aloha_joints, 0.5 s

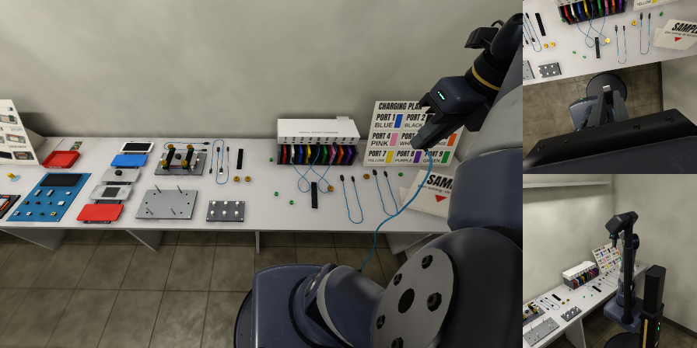R joints 38 -8 81 6 100 -42, 293 -149 1284, 16 1 -99, 10 -99 0, 15. Torso joints 523. Base. Head 0 52. Camera 15 153 1541, 61 0 -79, 0 -100 0
[0.655, -0.139, 1.412, 0.108, 1.749, -0.732, 0.13, 0.523, 0.000, 0.000, 0.000, 0.000, 0.909]

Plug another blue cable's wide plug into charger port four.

[0.657, -0.138, 1.411, 0.108, 1.749, -0.734, 0.00, 0.523, 0.000, 0.000, 0.000, -0.003, 0.906]
